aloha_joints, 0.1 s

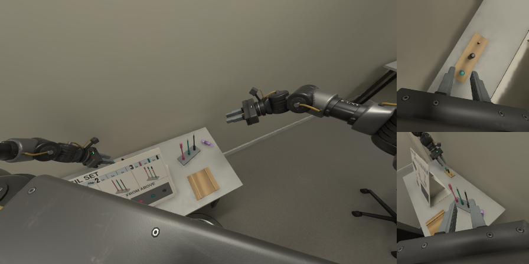R joints 87 27 -101 83 -27 35 -117, 578 -12 327, -12 85 -52, 99 15 1, 26. L joints 71 89 -126 95 -13 7 -118, 329 591 86, 36 -22 -91, -53 -85 0, 32. Torso joints 831. Base. Head 14 52. Camera 123 19 770, 60 15 -78, 25 -97 0
[1.239, 1.559, -2.204, 1.666, -0.222, 0.122, -2.052, 0.29, 1.511, 0.478, -1.771, 1.443, -0.468, 0.606, -2.049, 0.23, 0.831, 0.000, 0.000, 0.000, 0.250, 0.901]

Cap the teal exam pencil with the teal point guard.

[1.178, 1.493, -2.235, 1.615, -0.129, 0.124, -2.012, 0.29, 1.511, 0.478, -1.771, 1.444, -0.468, 0.606, -2.049, 0.23, 0.831, 0.000, 0.000, 0.000, 0.249, 0.901]
